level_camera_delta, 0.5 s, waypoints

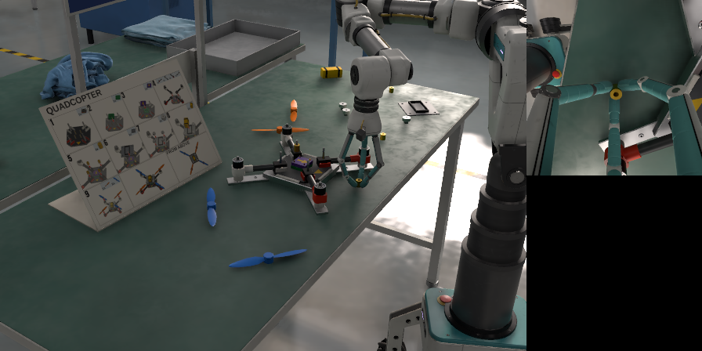R 243 799 1397, 0 100 0, -71 0 70, 11, tips 0 -9 199, 11 6 199, -12 7 199. Base. Camera 817, 0 49 87, 100 0 0

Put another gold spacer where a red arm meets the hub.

R474419524500500500489t500504499i493496498m507496498 B500500500
